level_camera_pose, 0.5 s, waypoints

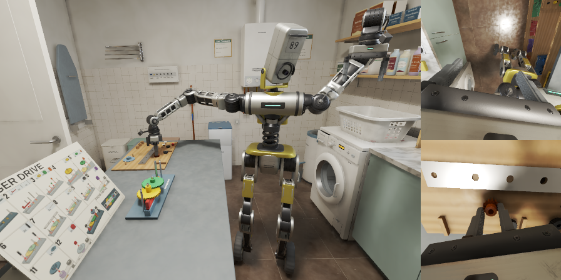R -354 471 1192, 0 100 0, -23 0 97, 28. L 597 42 837, 0 100 0, -95 0 30, 110. Base. Camera 507, -1 32 95, 100 3 0
R411618548500600500477500597028 L649510459500600500405500530110 B500500500

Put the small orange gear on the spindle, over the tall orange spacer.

R411614548500600500477500597000
